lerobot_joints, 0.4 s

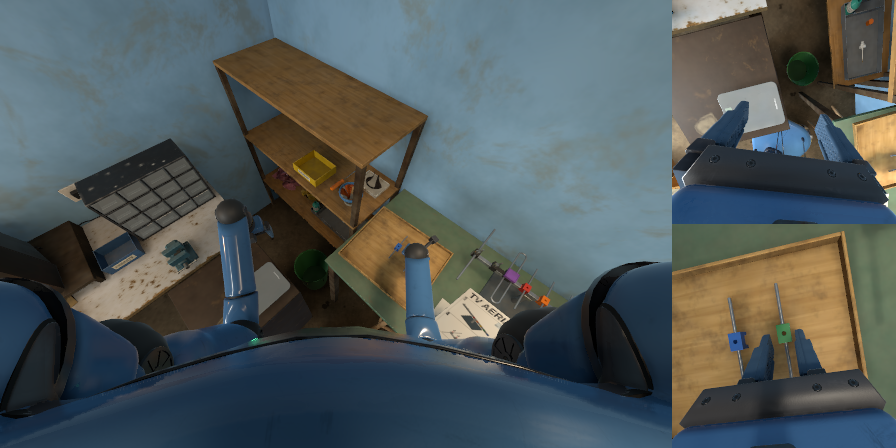R joints 11 -5 88 -16 -61 38, 458 -347 65, 32 -32 -89, -70 -72 0, 32. L joints 8 4 113 0 -106 -169, 476 273 238, 17 2 -98, 32 -95 3, 94. Torso joints 825. Base. Camera 97 -1 955, 51 -1 -86, -3 -100 0
{"right_j1.pos": 11.2, "right_j2.pos": -5.3, "right_j3.pos": 87.5, "right_j4.pos": -16.5, "right_j5.pos": -60.6, "right_j6.pos": 38.3, "right_grip.pos": 34, "left_j1.pos": 8.3, "left_j2.pos": 3.8, "left_j3.pos": 112.7, "left_j4.pos": 0.1, "left_j5.pos": -106.4, "left_j6.pos": -169.2, "left_grip.pos": 100, "t1.pos": 824.7, "forward.pos": 0.0, "left.pos": 0.0, "turn_left.pos": 0.0}

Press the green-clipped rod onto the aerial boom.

{"right_j1.pos": 12.9, "right_j2.pos": -2.3, "right_j3.pos": 79.3, "right_j4.pos": -16.1, "right_j5.pos": -54.7, "right_j6.pos": 38.1, "right_grip.pos": 34, "left_j1.pos": 8.4, "left_j2.pos": 3.7, "left_j3.pos": 112.7, "left_j4.pos": 0.1, "left_j5.pos": -106.4, "left_j6.pos": -169.2, "left_grip.pos": 100, "t1.pos": 824.7, "forward.pos": 0.0, "left.pos": 0.0, "turn_left.pos": 0.0}
